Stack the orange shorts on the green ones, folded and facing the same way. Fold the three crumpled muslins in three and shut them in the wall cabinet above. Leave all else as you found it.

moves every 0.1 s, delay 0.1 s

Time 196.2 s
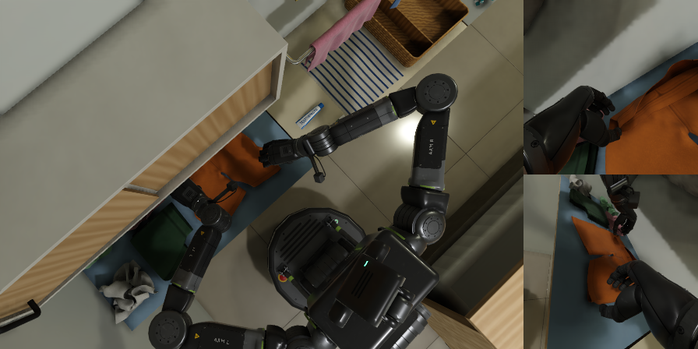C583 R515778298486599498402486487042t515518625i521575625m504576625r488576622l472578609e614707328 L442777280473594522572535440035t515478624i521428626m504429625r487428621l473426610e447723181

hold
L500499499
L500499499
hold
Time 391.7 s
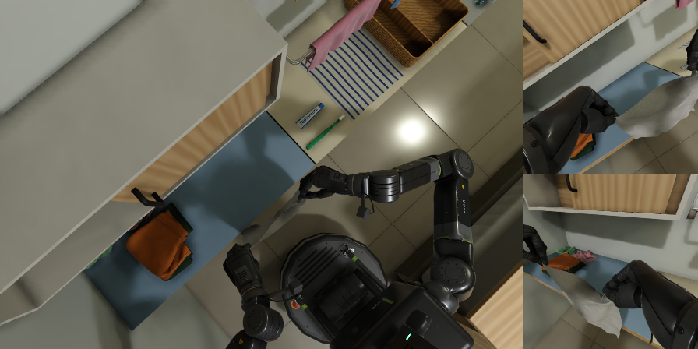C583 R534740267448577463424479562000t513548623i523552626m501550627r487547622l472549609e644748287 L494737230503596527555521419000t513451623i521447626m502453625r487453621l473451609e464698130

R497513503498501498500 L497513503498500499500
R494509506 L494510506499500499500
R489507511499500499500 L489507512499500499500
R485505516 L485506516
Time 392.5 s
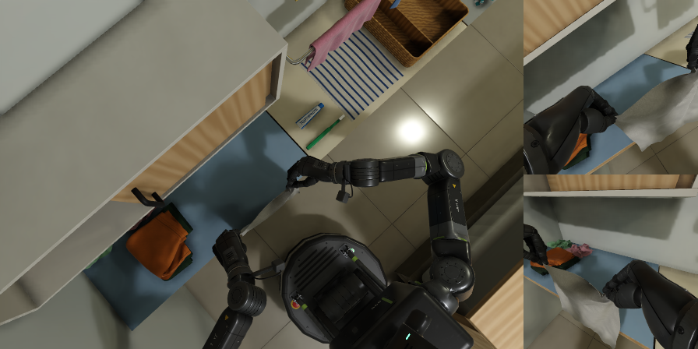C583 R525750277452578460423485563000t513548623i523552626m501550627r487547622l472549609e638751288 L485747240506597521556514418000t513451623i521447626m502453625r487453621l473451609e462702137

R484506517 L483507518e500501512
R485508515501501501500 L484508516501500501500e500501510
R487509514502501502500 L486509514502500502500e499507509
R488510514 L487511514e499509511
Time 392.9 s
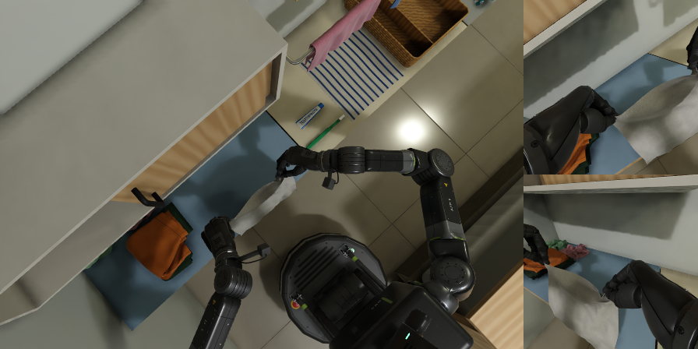C583 R518752283453578459423486563000t513548623i523552626m501550627r487547622l472549609e632752288 L478750248507598521556514418000t513451623i521447626m502453625r487453621l473451609e462703142

R488510514502500502500 L487512514502500501500e499509510
R488511513502500502500 L486513514502500502500e499510510
R488512513501501502500 L487513514502500502500e500508512
R488511513501501502500 L487513514502499502500
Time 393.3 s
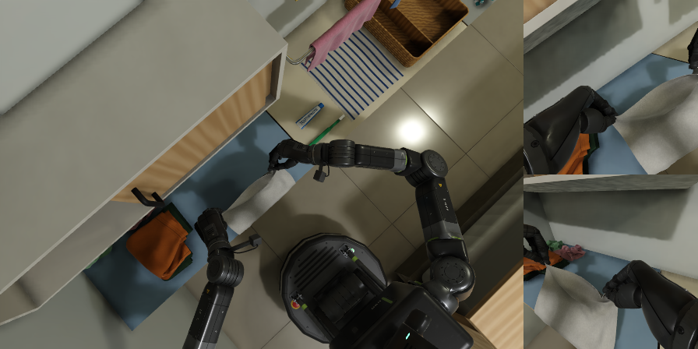C583 R512758291450578462424482562000t513548623i523552626m501550627r487547622l472549609e628755287 L471756255505597524555517418000t513451623i521447626m502453625r487453621l473451609e462707146

R489512512502500502500 L487513513503499501500
R489512512502500502500 L488513513503500501500
R489512513502500503500 L488513513503500502500
R489512513503500503500 L488514513504500503500
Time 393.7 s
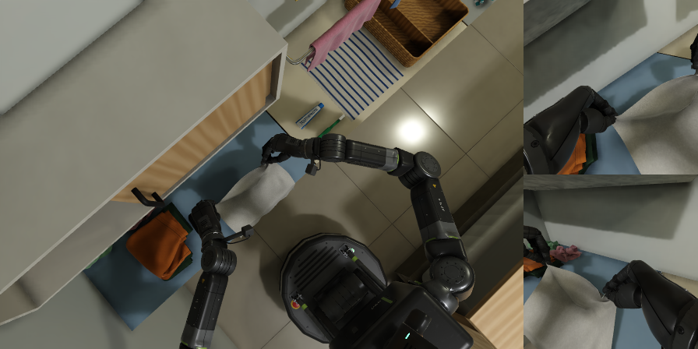C583 R507764296448577463424479562000t513548623i523552626m501550627r487547622l472549609e624757286 L466762261503596527555521419000t513451623i521447626m502453625r487453621l473451609e462711151

R489513512503501503500 L488515513504500503500
R489513511503501504500 L488514513504500503500
R489514512503500504500 L488514512504500502500
R490513512503500503500 L490514511504500502500e502510510
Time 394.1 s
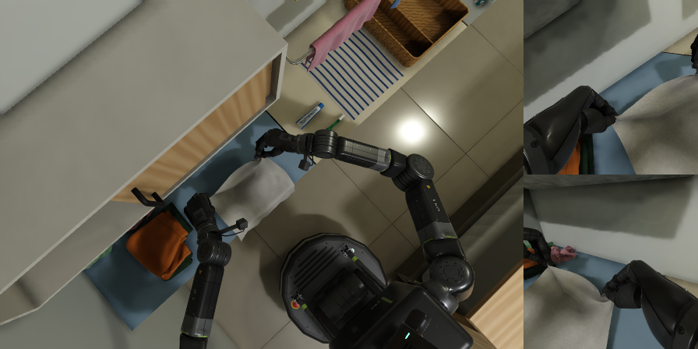C583 R502770302444576466426473561000t513548623i523552626m501550627r487547622l472549609e621760284 L460768267499595532554527420000t513451623i521447626m502453625r487453621l473451609e462717155

R494508507 L494509507e502506507
L498502502
R501499499
hold
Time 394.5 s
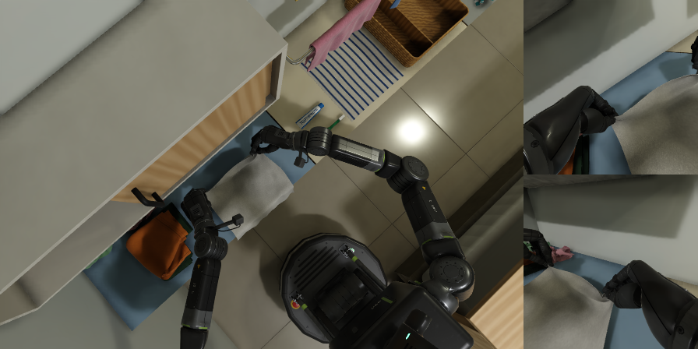C583 R498774306443575468426469560000t513548623i523552626m501550627r487547622l472549609e618761283 L457773271498594535554530421000t513451623i521448626m502453625r487453621l473451609e462719157

R501499500500500501500
hold
hold
hold
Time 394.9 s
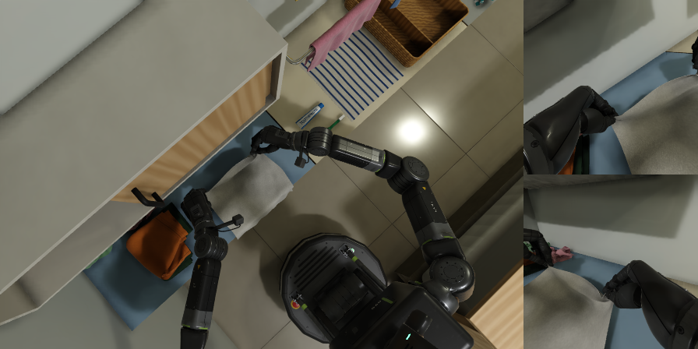C583 R499774306442575468427469560000t513548623i523552626m501550627r487547622l472549609e618761283 L457773271498594535554530421000t513451623i521448626m502453625r487453621l473451609e462719157

R500498499
hold
hold
hold
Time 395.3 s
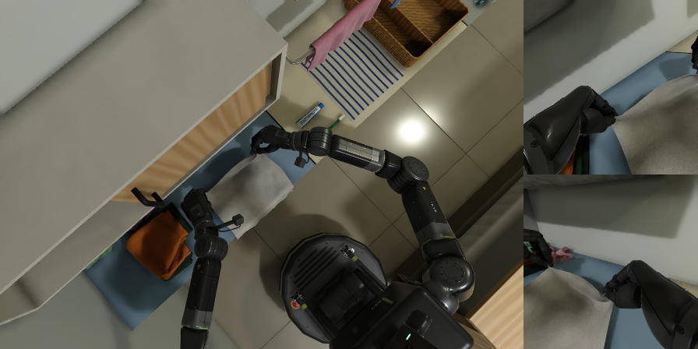C583 R498773306442575468427469560000t513548623i523552626m501550627r487547622l472549609e618761283 L457773271498594535554530421000t513451623i521448626m502453625r487453621l473451609e462719157

hold
hold
hold
hold
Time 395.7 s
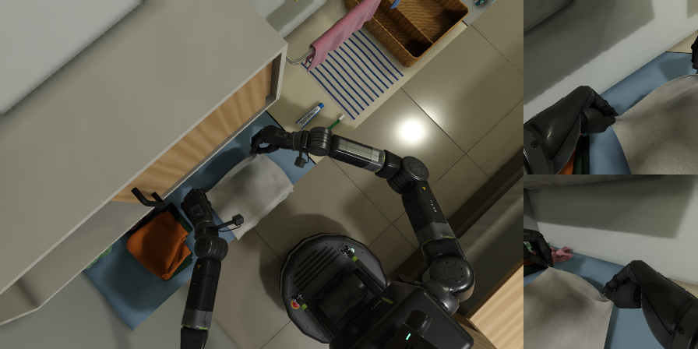C583 R498774306442575468427469560000t513548623i523552626m501550627r487547622l472549609e618761283 L457773271498594535554530421000t513451623i521448626m502453625r487453621l473451609e462719157

hold
hold
hold
hold
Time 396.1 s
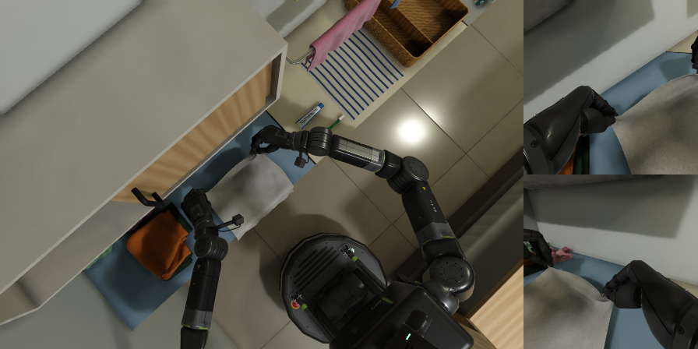C583 R498773306442575468427469560000t513548623i523552626m501550627r487547622l472549609e618761283 L457773271498594535554530421000t513451623i521448626m502453625r487453621l473451609e462719157

hold
hold
hold
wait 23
R498499502502499501500 L497499502502500502500
